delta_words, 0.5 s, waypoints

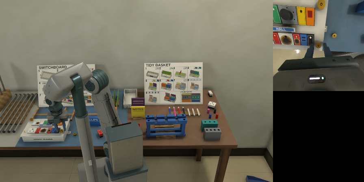R -478 988 1141, 0 100 0, 99 0 14, 32. Base. Camera 1064, -1 54 84, 100 2 0

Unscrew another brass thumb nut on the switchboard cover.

R down 2 cw 71 B500500500
